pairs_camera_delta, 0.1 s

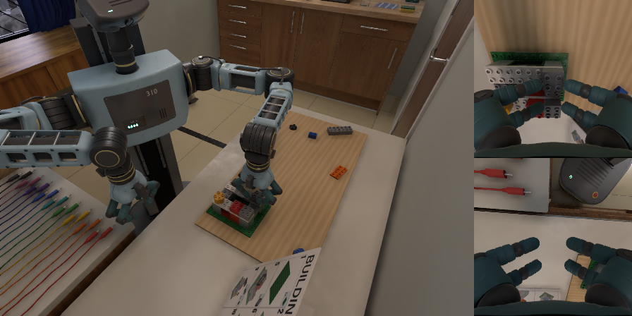R -260 138 692, 2 72 69, 46 -62 63, 32, tips 19 -24 109, 19 24 109, -19 24 109, -19 -24 109. L 55 115 757, 2 72 69, 84 36 -40, 26, tips 19 21 109, 19 -21 109, -19 -20 108, -19 20 109. Base. Camera 1451, -2 -72 -69

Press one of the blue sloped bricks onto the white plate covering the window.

R: position x=+0 y=+0 z=+0 rotation rx=-0.1 ry=+0.0 rz=+0.0 grip=+1 thumb thumb_x=+0 thumb_y=+0 thumb_z=+0 index index_x=+0 index_y=+0 index_z=+0 middle middle_x=+0 middle_y=+0 middle_z=+0 ring ring_x=+0 ring_y=+0 ring_z=+0 | L: position x=+34 y=-36 z=+33 rotation rx=+0.5 ry=-0.8 rz=-1.0 grip=-1 thumb thumb_x=+0 thumb_y=+0 thumb_z=+0 index index_x=+0 index_y=+0 index_z=+0 middle middle_x=+0 middle_y=+0 middle_z=+1 ring ring_x=+0 ring_y=+1 ring_z=+0 | base forward=+0 left=+0 turn_left=+0.0
